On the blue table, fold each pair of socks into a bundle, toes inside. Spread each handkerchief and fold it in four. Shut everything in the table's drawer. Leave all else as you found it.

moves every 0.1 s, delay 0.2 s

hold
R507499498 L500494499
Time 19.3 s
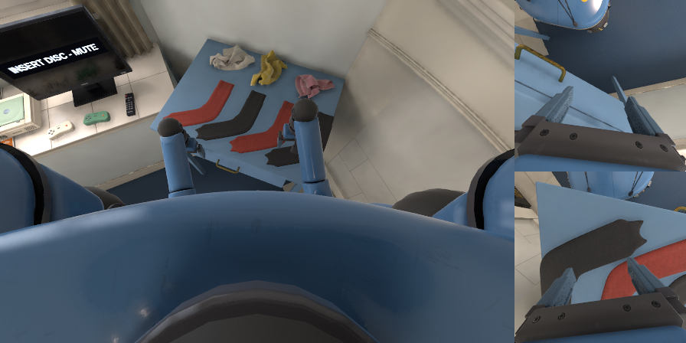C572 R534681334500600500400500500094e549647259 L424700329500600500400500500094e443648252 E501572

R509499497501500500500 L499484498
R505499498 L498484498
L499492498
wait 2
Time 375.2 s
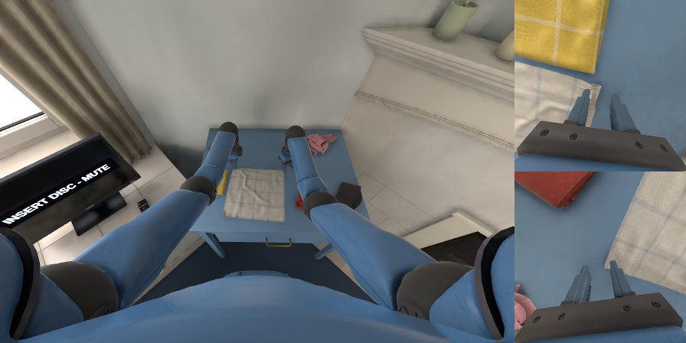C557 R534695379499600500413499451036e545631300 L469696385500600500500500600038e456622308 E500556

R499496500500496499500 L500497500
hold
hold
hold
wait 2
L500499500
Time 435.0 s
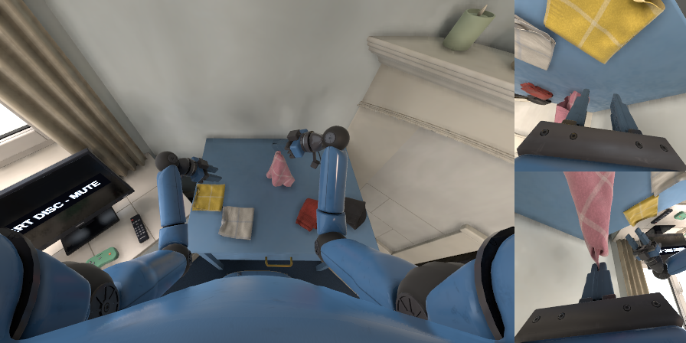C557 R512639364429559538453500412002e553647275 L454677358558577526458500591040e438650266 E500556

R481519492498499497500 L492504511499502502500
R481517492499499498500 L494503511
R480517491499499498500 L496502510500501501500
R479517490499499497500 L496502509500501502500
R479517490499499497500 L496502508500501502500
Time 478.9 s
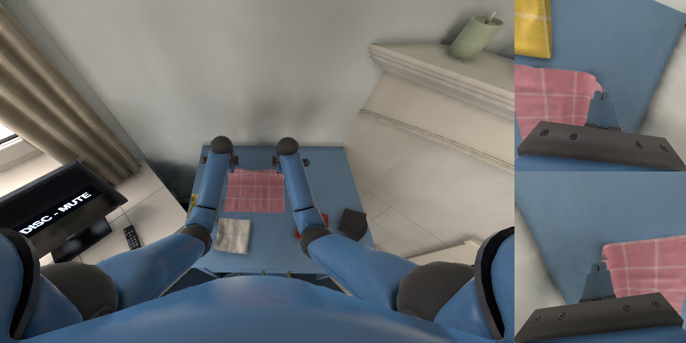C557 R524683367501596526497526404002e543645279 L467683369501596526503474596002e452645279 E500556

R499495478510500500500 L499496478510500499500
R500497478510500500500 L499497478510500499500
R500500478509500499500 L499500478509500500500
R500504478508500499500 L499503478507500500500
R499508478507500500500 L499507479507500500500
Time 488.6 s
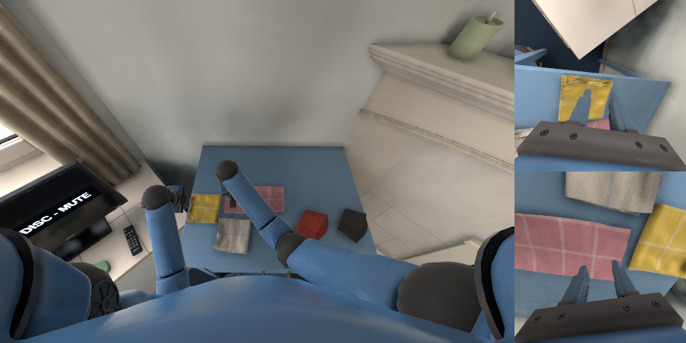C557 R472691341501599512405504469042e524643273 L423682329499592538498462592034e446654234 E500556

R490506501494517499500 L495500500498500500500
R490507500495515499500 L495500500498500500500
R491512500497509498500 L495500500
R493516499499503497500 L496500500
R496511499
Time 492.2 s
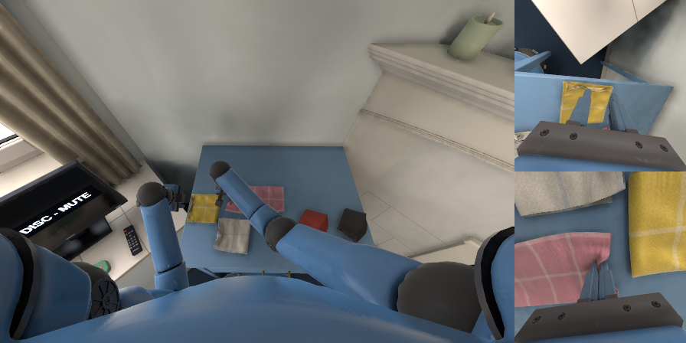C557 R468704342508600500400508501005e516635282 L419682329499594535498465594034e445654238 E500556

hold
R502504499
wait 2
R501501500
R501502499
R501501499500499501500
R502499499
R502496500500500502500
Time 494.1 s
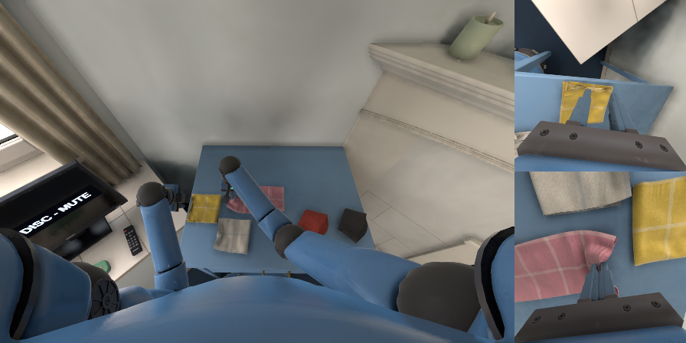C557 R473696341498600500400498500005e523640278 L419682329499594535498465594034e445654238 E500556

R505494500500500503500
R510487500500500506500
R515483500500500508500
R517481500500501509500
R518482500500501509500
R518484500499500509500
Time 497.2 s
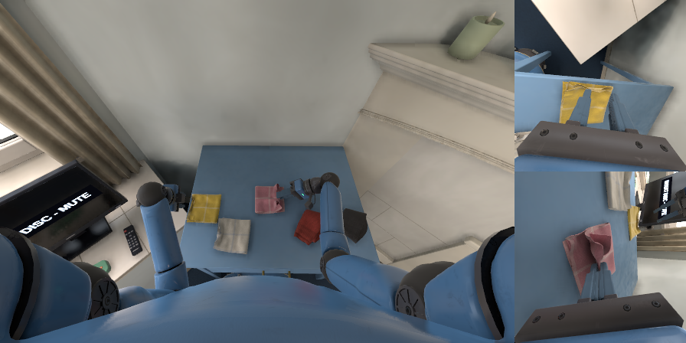C557 R521695341417556500444417501005e556651263 L419682329499594535498465594034e445654238 E500556

R501498500500500507500
R501497499500500508500
R501497499501501507503
R501497500501501505500
R501498500500500502507
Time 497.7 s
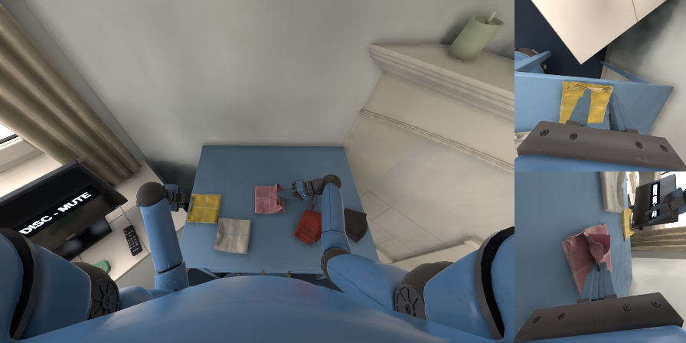C557 R521695341412548500452412501004e557651264 L419682329499594534498465594034e445654238 E500556

hold
R501500500
hold
hold
hold
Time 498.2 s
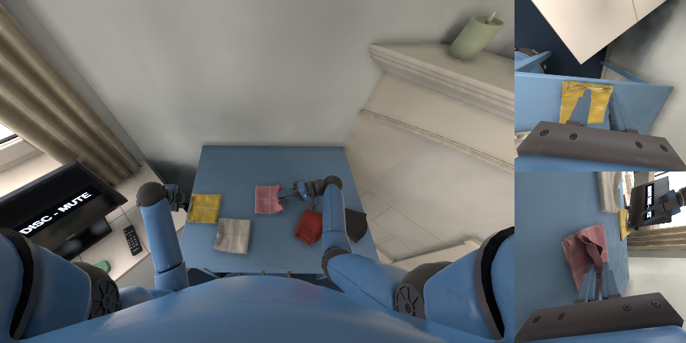C557 R522694341411545501455411500011e558651264 L419682329499594535498465594034e445654238 E500556

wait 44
R500499500500500500505
hold
R502499500500500500506
R507499499500500498500
R512498499500500497500
R516498499500500496500
R519497500500500495500
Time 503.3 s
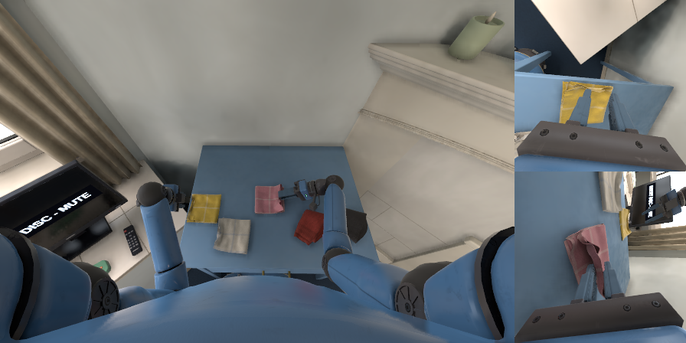C557 R524694341412547501453412500017e558651264 L419682329499594534498465594034e445654238 E500556

R516496500500500494500
R512494500500500492500
R508491500499500487500
R505487500499500484503
R504486500500500484500
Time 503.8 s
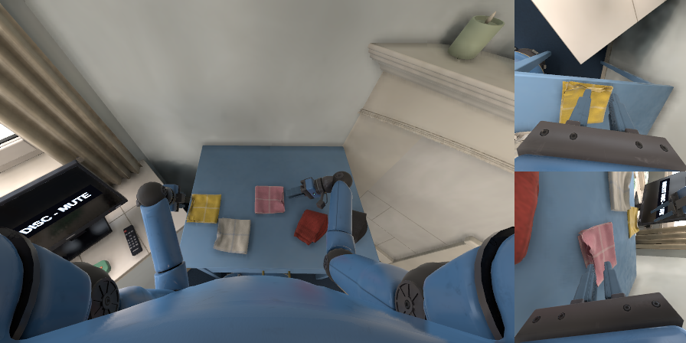C557 R532691341418558501442418501017e559651264 L419682329499594534498466594034e445654238 E500556

R503488500500500487500
R502493499500500493500
hold
hold
R500499500
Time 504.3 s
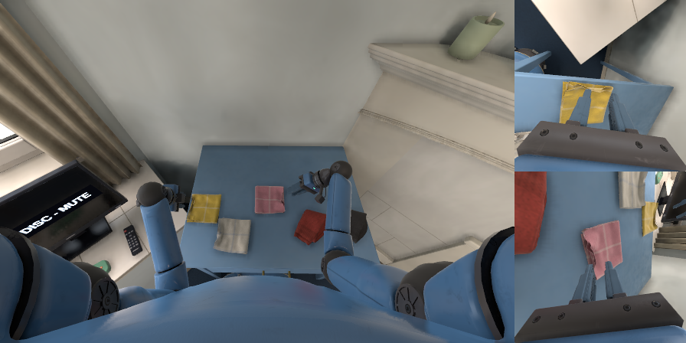C557 R534686341433574501426433501020e557651263 L419682329499594535498465594034e445654238 E500556

hold
hold
R500500500
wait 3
B497497500
B492493500
B485488500
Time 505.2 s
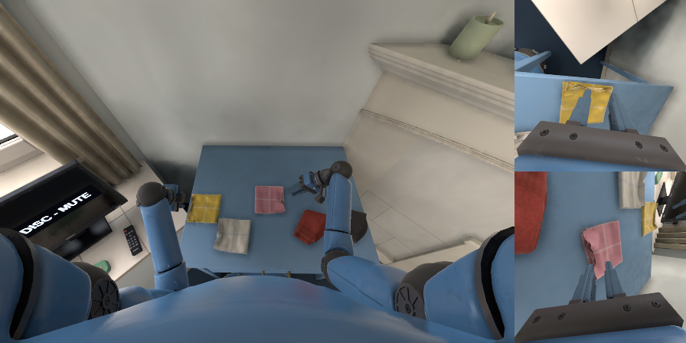C557 R534686341433574501426433501020e557651263 L419682329499594535498465594034e445654238 E500556

B480484500
B474479500
L501498498 B470475500
B466471501
B463469501
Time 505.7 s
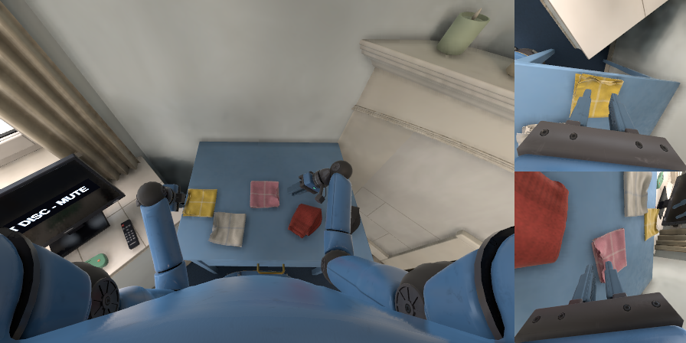C557 R534686341433574501426433501020e557651262 L419682329499594534498466594034e445654237 E500556

B460467500
B459466500
B458465500
B457464501
B457465501
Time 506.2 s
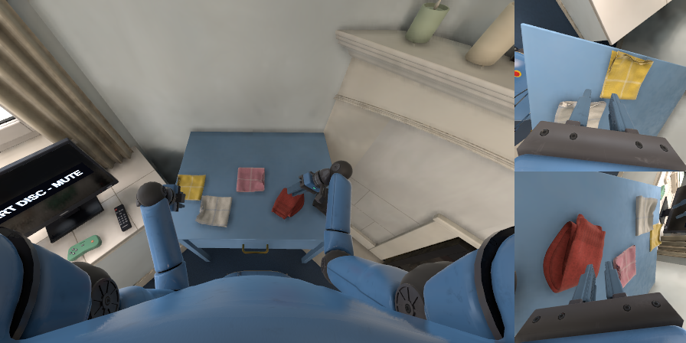C557 R534686341433574501426433501020e557651262 L419682329499594534498466594034e445654237 E500556

B459466500
B461468500
B464470500
B468473501
B472477500
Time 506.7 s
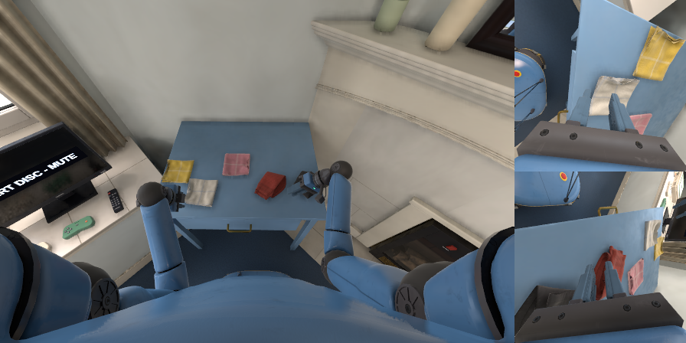C557 R533686341433574501426433501020e557651263 L419682329499594535498465594034e445654238 E500556

B477481500
B482485500
B488490500
B494495500
hold
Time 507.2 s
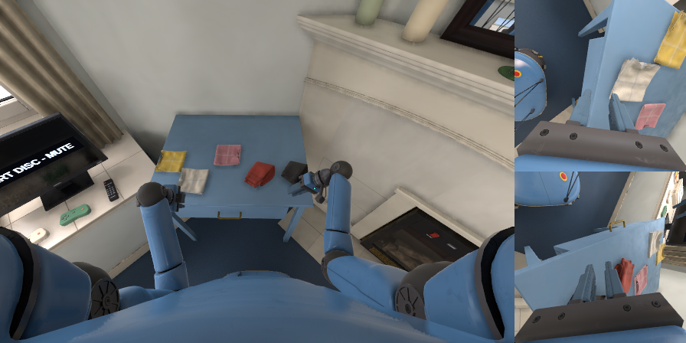C557 R533686341433574501426433501020e557651263 L419682329499594535498465594034e445654238 E500556

hold
hold
hold
hold
L508504494501500500500
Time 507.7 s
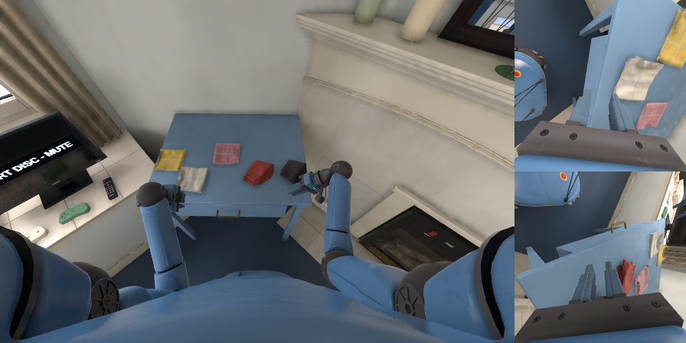C557 R534686341433574501426433501020e557651262 L419682328499594534498466594034e445654237 E500556

L516511490503500500497
L522516487503500500500
L525517485504501500500
L527519484505501500500
L528520485505500500500
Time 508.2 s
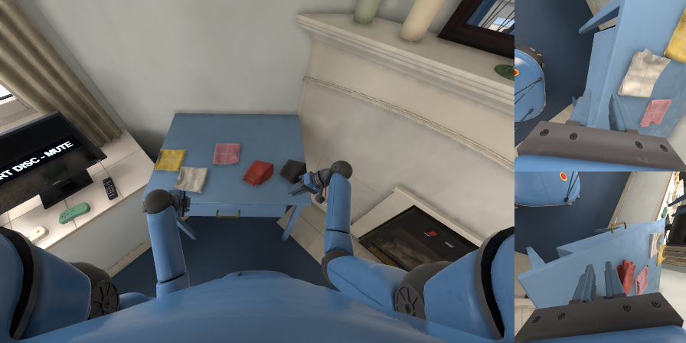C557 R534686341433574501426433501020e557651262 L425687325499593537498463593034e447654229 E500556

L528521488505500499500
L527522492505500499497
L524524498504501500500
L522525503504501500500
L522527506504500500500
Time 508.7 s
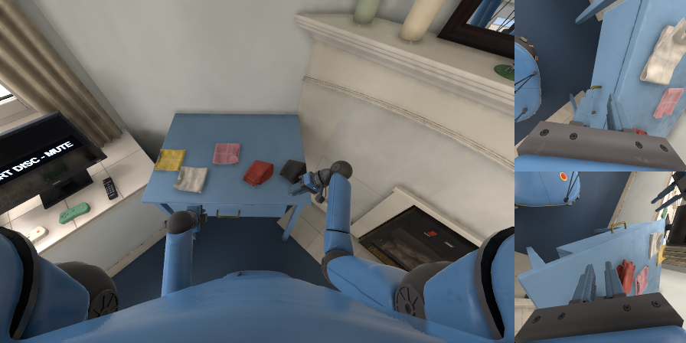C557 R534686341433574501426433501020e557651263 L440698318499589545499455589028e446650212 E500556

L523528507504500500500
L522529507504500499500
L521528507503500499500
L518524506503500500500
L514518505
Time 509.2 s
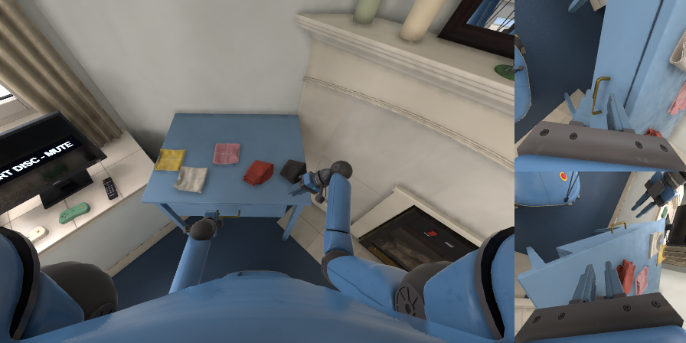C557 R534686341433574501426433501020e557651263 L452713321499586552499448586028e440650213 E500556

L508510502501500500500
L503503501
hold
hold
hold
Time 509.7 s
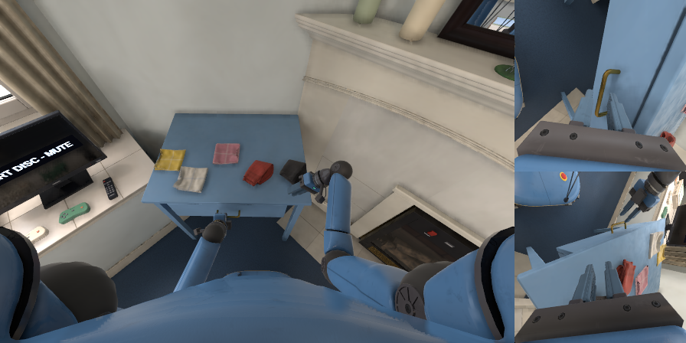C557 R534686341433574501426433501020e557651262 L459722324499584555499445584028e438651217 E500556

hold
L499500500
L498500501
hold
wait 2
L501505504
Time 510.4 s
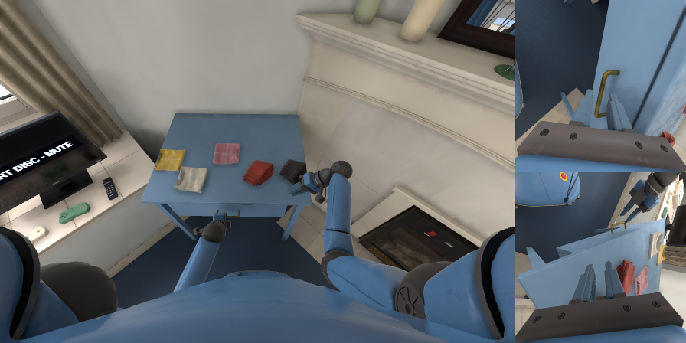C557 R534686341433574501426433501020e557651263 L458722324499584554499445584028e439651217 E500556

L501510508
L501514510
L501516511
L500515510500501500500
L500511509
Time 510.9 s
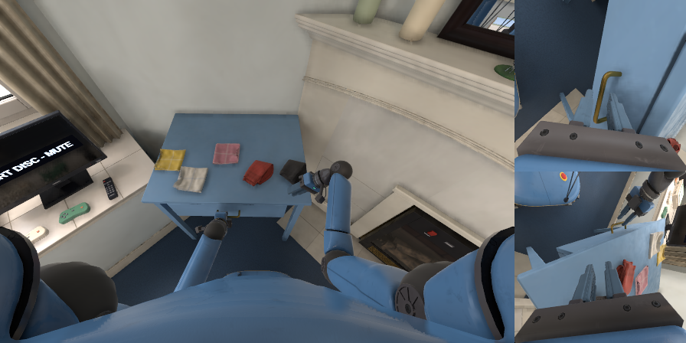C557 R534686341433574501426433501020e557651263 L459727327499584554499446584028e440652221 E500556

L500506504
hold
hold
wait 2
L500500500500500499472
hold
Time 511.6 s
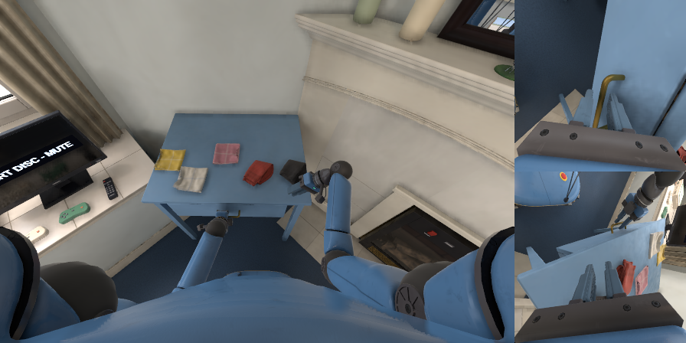C557 R534686341433574501426433501020e557651263 L459731330500584555500445584028e441653226 E500556

hold
hold
hold
hold
hold
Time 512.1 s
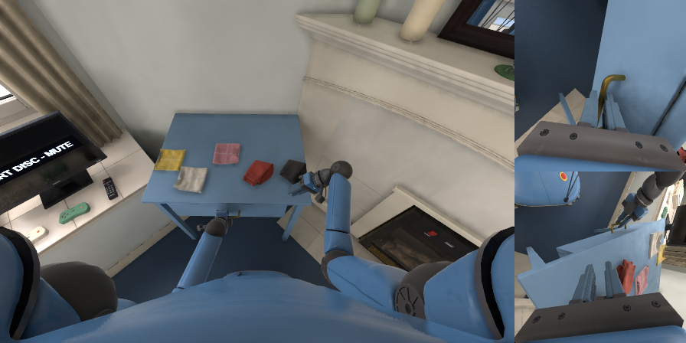C557 R534686341433574501426433501020e557651263 L459731331500584555499445584010e441653226 E500556

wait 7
L500500498
L500500497
L500500495
L500500493
L500500490
L500500486
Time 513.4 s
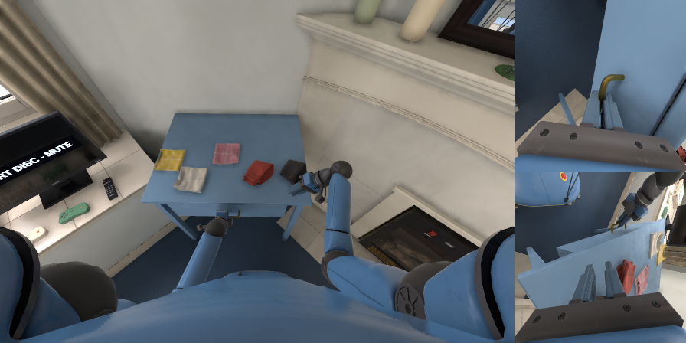C557 R534686341433574501426433501020e557651262 L459730330500584555500445584010e441653225 E500556

L500500484
L500500482
L501500481
L501500480
L500500483
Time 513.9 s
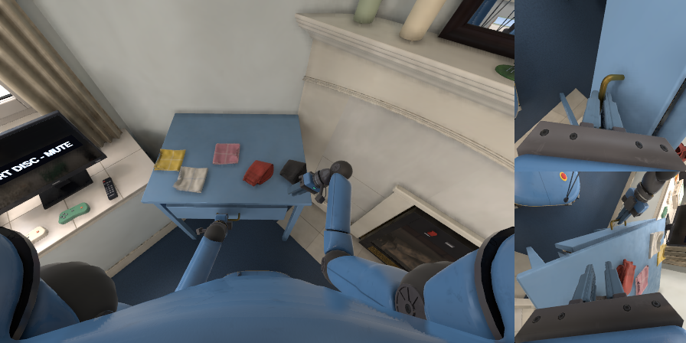C557 R534686341433574501426433501020e557651262 L459730325500583555500445583010e440652221 E500556

hold
hold
L501500493
hold
hold
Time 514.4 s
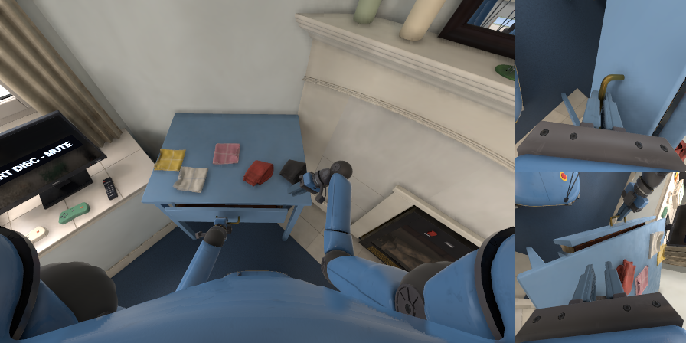C557 R534686341433574501426433501020e557651262 L459730322500583555500445583010e439652218 E500556

L501500490
L501501484498499500500
L501501478497499500500
L501501475496499500500
L501501473496500500500
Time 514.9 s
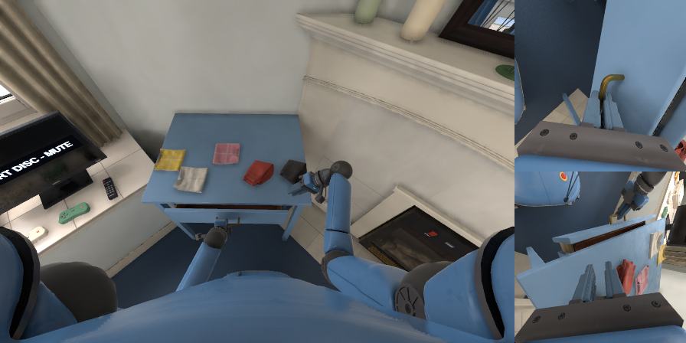C557 R534686340433574501426433501020e557651262 L459730320500583555500445583010e438651216 E500556

L501501471495500500500
L501501470495500500500
L502501469495500500500
L502501468495499500500
L502501469495499499500
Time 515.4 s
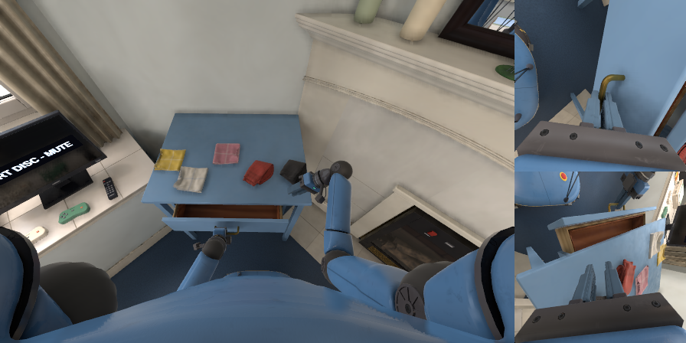C557 R534686340433574501426433501020e557651262 L459731308499586551500449586010e435649210 E500556

L502501470496500499500
L502501470496500499500
L503501470495500499500
L503501471495500499500
L503501470495500499500
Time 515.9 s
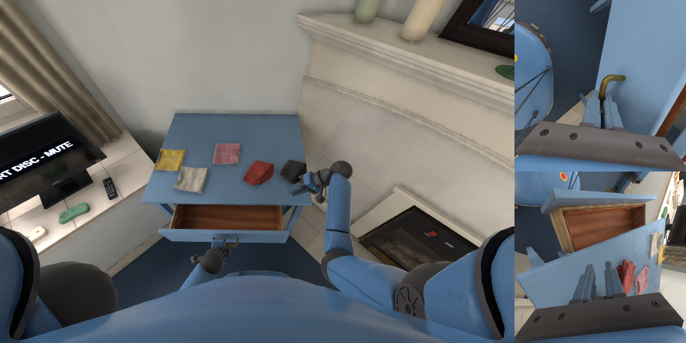C557 R534686341433574501426433501020e557651262 L459731295498589546500454589010e427645203 E500556

L503501469495500499500
L504501469495500499500
L504501470495500498500
L504501472495501498500
L504501474496501498500
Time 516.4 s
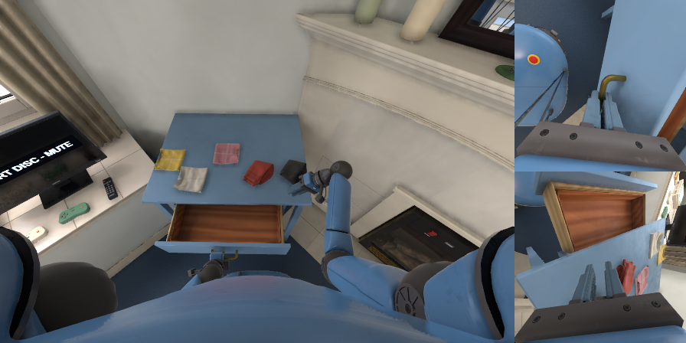C557 R534686341433574501426433501020e558651262 L459731281498592540499460592010e416641201 E500556

L504501476496501499500
L504501480496501499500
L504501485
hold
hold
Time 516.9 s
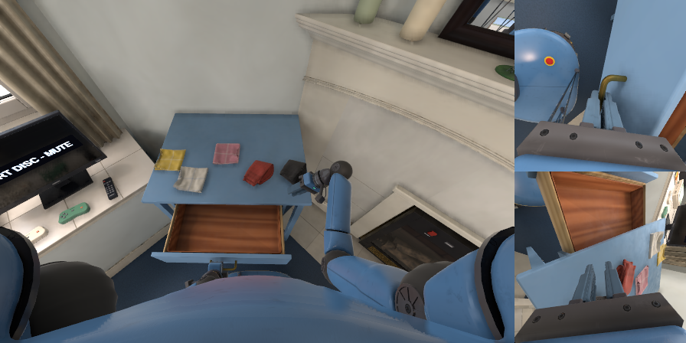C557 R534686341433574501426433501020e558651262 L458731271499593536500464593010e404638207 E500556

L504501496
hold
L501499499500500500500
hold
hold
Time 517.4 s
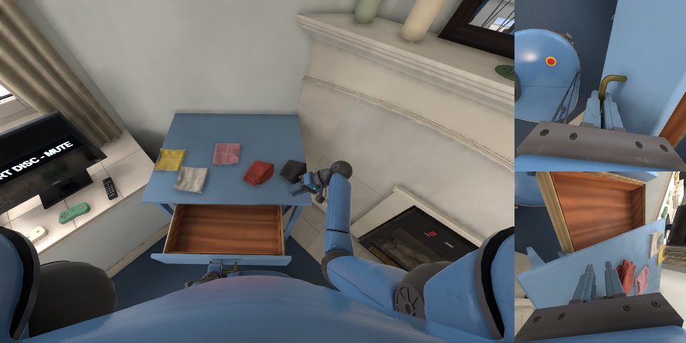C557 R534686341433574501426433501020e557651262 L458731270499593536500464593010e402637208 E500556

hold
L500500500
hold
hold
hold
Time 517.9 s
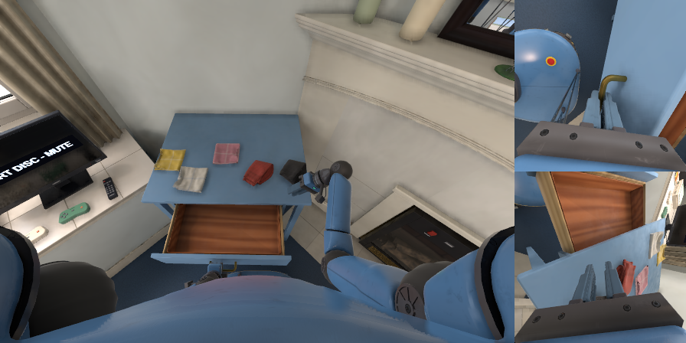C557 R534686341433574501426433501020e557651263 L458731271499593536500464593010e402637208 E500556

hold
hold
hold
hold
L500500500500500500509
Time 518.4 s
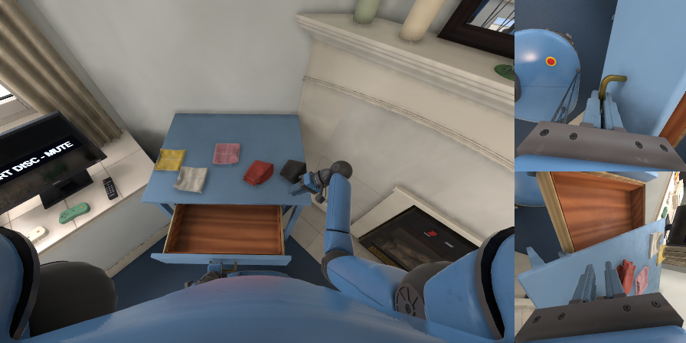C557 R534686341433574501426433501020e557651263 L458731271499593536500464593010e402637208 E500556

L501501499499500499500
L503501498499501499510
L503501498499501499507
L502501500499500500506
hold
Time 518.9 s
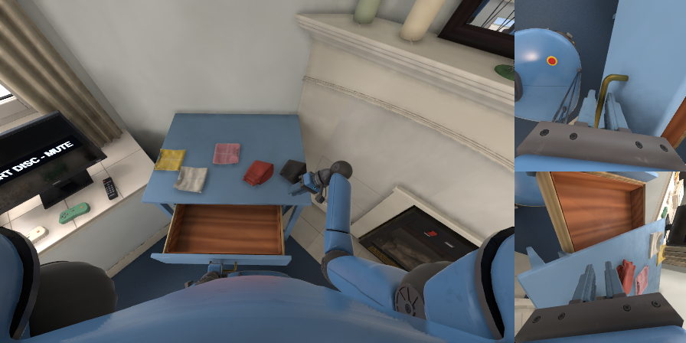C557 R534686341433574501426433501020e557651263 L459731270500594535501465594020e402638208 E500556

L501500500
hold
hold
hold
hold
hold
